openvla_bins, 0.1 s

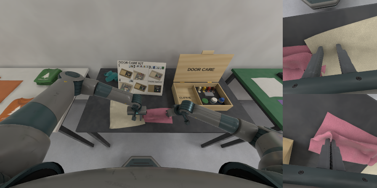R 213 164 810, -17 33 93, -95 17 -24, 2. L -30 200 804, 1 61 79, -100 1 0, 36. Base. Head 0 52. Camera 772, 0 -61 -79

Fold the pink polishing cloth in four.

128 128 128 128 128 128 0 128 129 127 128 128 128 71 128 128 128 128 128
